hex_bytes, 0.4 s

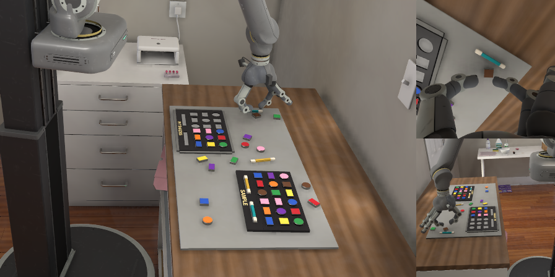R 231 858 1643, 5 100 3, 85 -6 53, 27, tips 0 -26 158, 30 125 157, 0 24 160, -30 122 159. Base. Camera 899, 4 52 86, 100 -8 0

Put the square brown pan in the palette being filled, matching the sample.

80887C8208018157C1D2280080080080080080080080080080080A7F4800800800
